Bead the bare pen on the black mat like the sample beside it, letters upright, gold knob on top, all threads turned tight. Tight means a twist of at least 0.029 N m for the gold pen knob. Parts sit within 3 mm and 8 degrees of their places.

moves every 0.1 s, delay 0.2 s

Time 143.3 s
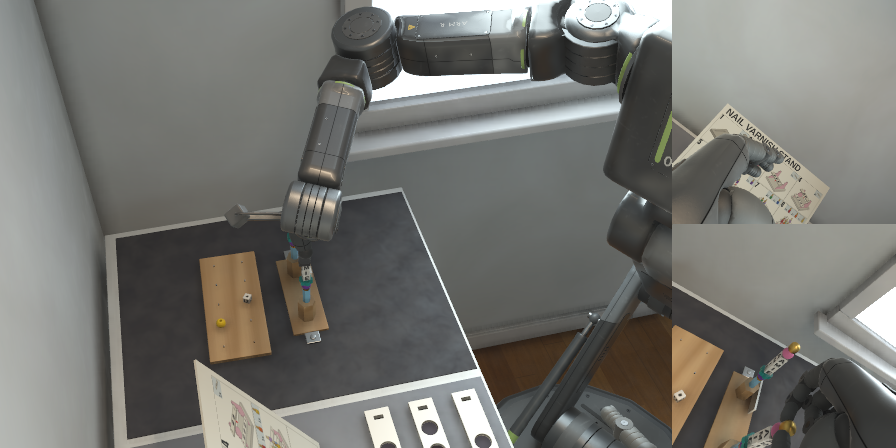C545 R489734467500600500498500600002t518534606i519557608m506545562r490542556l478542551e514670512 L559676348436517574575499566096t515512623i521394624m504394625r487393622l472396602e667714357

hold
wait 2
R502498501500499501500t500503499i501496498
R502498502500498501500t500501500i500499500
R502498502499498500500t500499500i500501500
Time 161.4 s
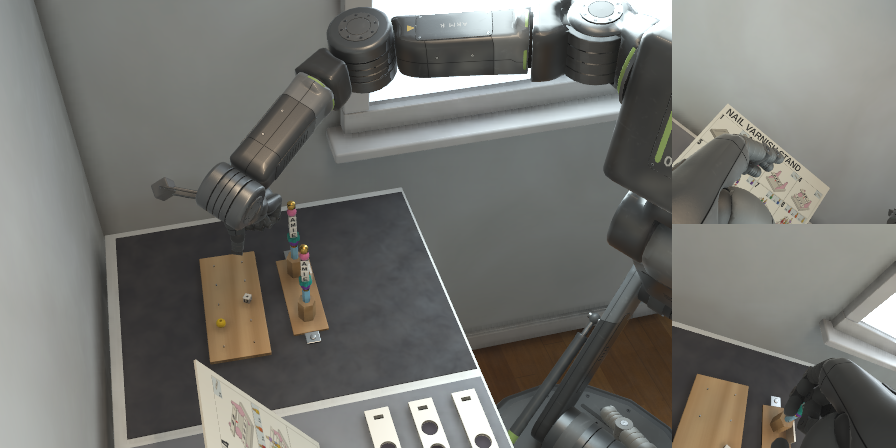C545 R465733472494600502520499598011t517528606i518565607m506543574r490540566l478539560e511666503 L559676348436517574575499566096t515512623i521394624m504394625r487393622l472396602e667713357

R501547500500502501500
R501544500e505520481
R501538500
R501531500
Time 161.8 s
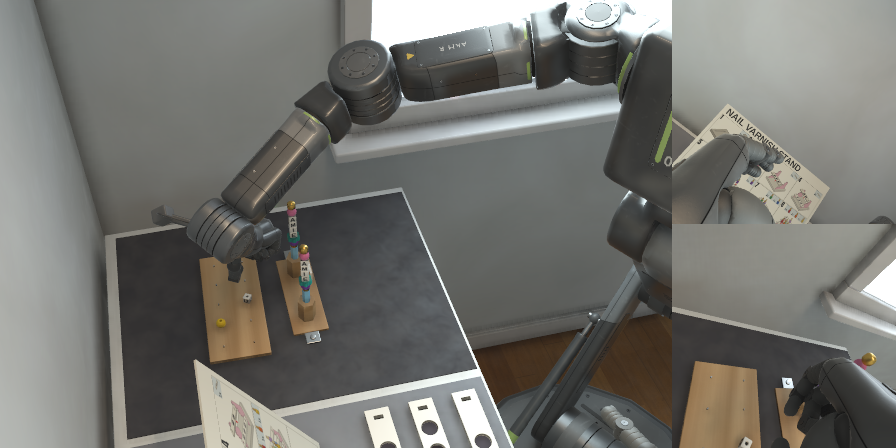C545 R464750472494600503532499595011t517529606i518565607m506543574r490540566l478539560e513675495 L559676348436517574575499566096t515512623i521394624m504394625r487393622l472396602e667714357

R501523500
R501515500
R501507500
hold
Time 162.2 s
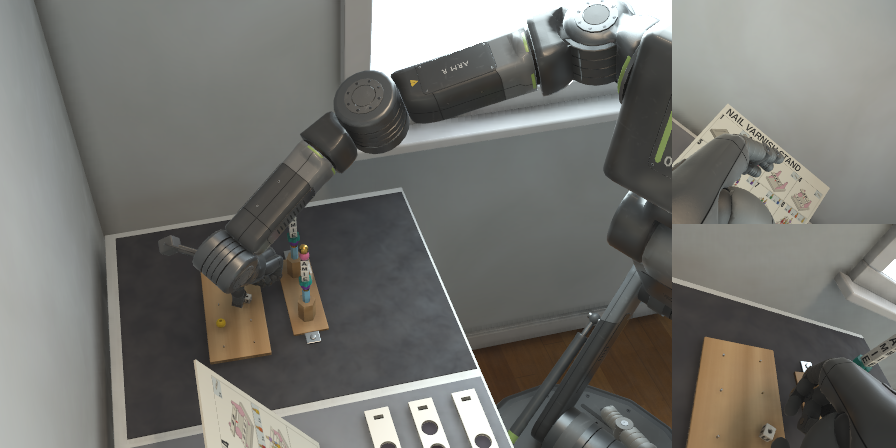C545 R464764472494600503532499595011t517529606i518565607m506543574r490540566l478539560e515682488 L559676348436517574575499566096t515512623i521394624m504394625r487393622l472396602e667713357

hold
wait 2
R501499502
R500502504499501500500
R500506504
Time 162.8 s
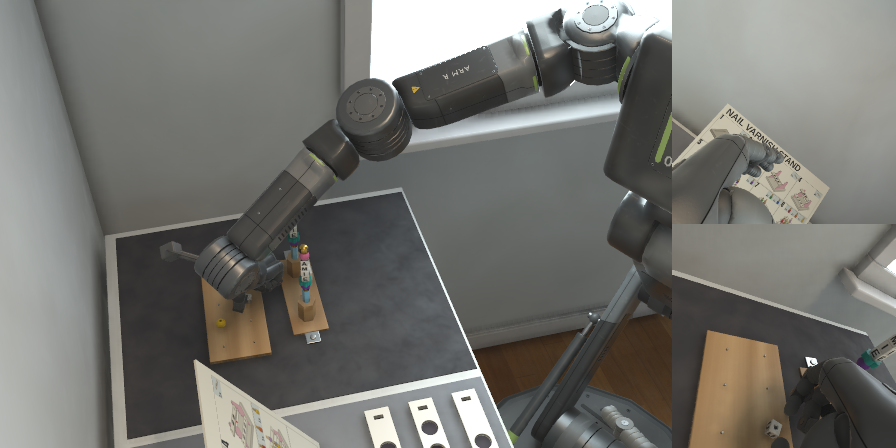C545 R464766472494600502532500595011t517529606i518565607m506543574r490540566l478539560e516684487 L559676348436517574575499566096t515512623i521394624m504394625r487393622l472396602e667714357

R501509502
R501508500
R501506500
R501503499
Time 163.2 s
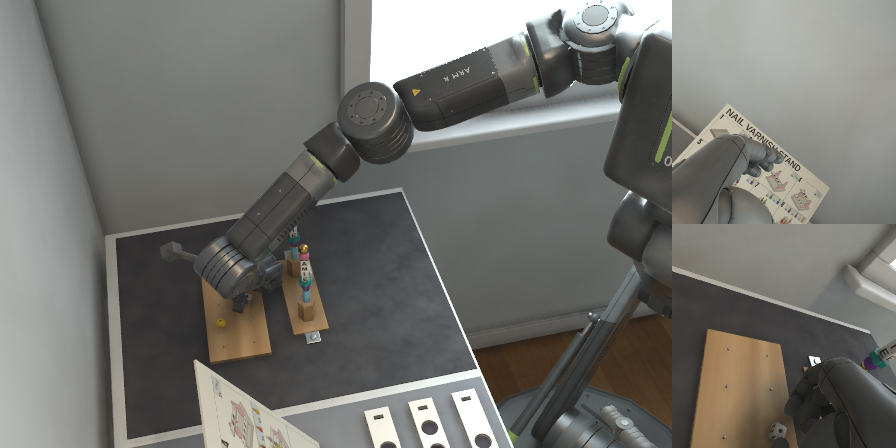C545 R463769474494600502532500595011t517529606i518565607m506543574r490540566l478539560e516685486 L559676348436517574575499566096t515512623i521394624m504394625r487393622l472396602e667714357

hold
R501499500
hold
Rt500503500i500498500
